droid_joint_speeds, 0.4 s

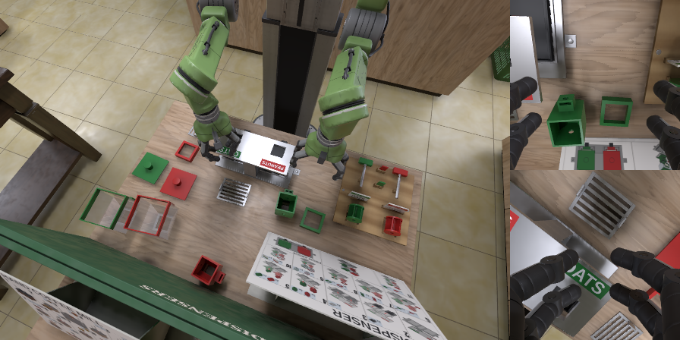R joints -14 -25 68 59 45 -118 105, 466 -75 957, 8 11 -99, 64 -76 -3, 27, tips 18 -22 147, 18 22 147, -18 21 146, -18 -21 147. L joints 0 -26 55 79 53 -138 -37, 421 197 957, 0 0 -100, 0 100 0, 102, tips 18 59 147, 18 -59 147, -18 -60 146, -18 59 146. Torso joints 843. Base. Camera 742 152 1575, -37 -17 -91, -34 94 -4

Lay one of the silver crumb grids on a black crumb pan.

[0.18, 0.75, -0.52, -0.66, -0.12, 0.44, 0.52, 0.78, 0.000, 0.000, 0.000, 0.000, 0.000, 0.000, 0.000, 0.000, 0.000, 0.000, 0.000, 0.000, 0.00, -0.04, 0.09, -0.05, -0.01, 0.01, -0.01, 0.19, 0.000, 0.000, 0.000, 0.000, 0.000, 0.000, 0.000, 0.000, 0.000, 0.000, 0.000, 0.000, -0.006, 0.000, 0.000, 0.000]
